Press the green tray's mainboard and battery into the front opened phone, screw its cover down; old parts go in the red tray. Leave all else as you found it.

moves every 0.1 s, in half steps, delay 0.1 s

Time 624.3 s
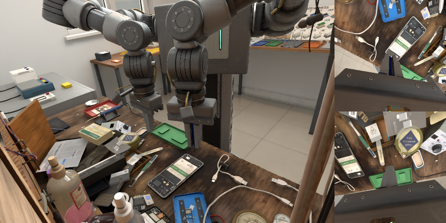C528 R476588395500600499432501574000e424490414 L504586355501600501415501552008e556490358

R490486570 L440534477499542501500
R493492546 L461522486499528501500
R498496523 L480510492499514501500
hold
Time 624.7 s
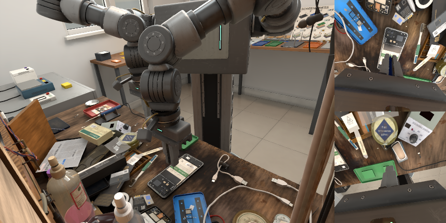C528 R474586408500600499432500574000e421488417 L493592351501600500431501572008e548494361

R501500501
hold
hold
hold
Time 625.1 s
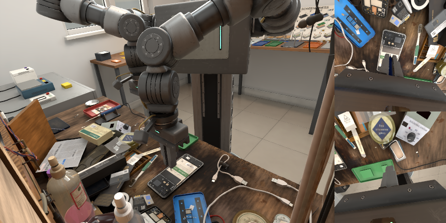C528 R474586409500600500432500574000e421488418 L492593351500600500432500573008e547495361

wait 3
L500502497501456501500
L498504496501412501500
L498504493501388499500
L497504492501390499500
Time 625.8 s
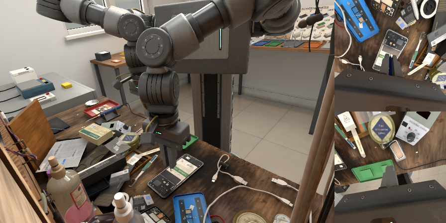C528 R474586409500600500432500574000e421488418 L492593350499600500413499550008e548497359

L494504495500390500500e501526493
L497506494499388499500e500526494
L497504494499390499500
L497506494500390500500e499514499
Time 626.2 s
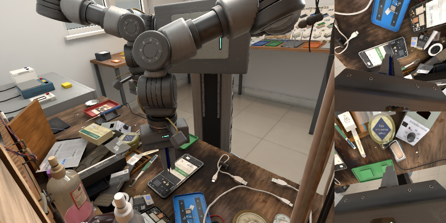C528 R474586409500600500432500574000e421488417 L491594349500600500404500473008e548503358

L498504493500388500500e500502500
L497504494500388500500e494500503
L497504494500390500500e496504502
L497506494500390500500e497510500
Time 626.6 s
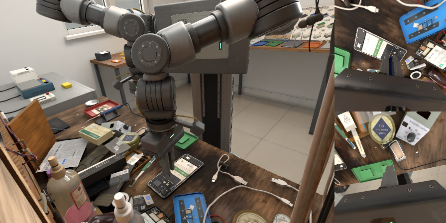C528 R474586409500600500432500574000e421488417 L490595347500600500452500412008e547505358

L498504493500388500500e496504502
L497504494500388500500e496506502
L497502494500388500500e496506502
L497504494500394500500
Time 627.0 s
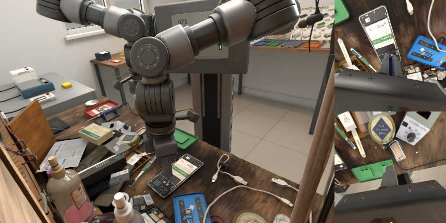C528 R474586409500600500432500574000e421488417 L490596346500600500538500407008e546507358

L498504496500432500500
hold
hold
L500498500500500500500
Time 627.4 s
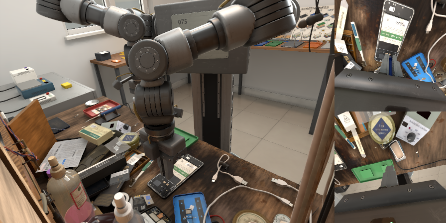C528 R474586409500600500432500574000e421488417 L489597345500600500571500430008e546509358

hold
hold
hold
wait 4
L500504500
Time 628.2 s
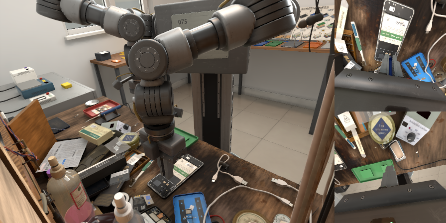C528 R474586409500600500432500574000e421488417 L489597345500600500571500430008e546509358

L499506501
L499508501
L500506500
hold
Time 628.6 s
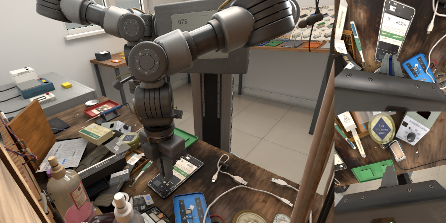C528 R474586409500600500432500574000e421488417 L489598345500600500571500430008e546510358

hold
hold
L500504500500508500500
L500504500500516500500
L500504500500520500500
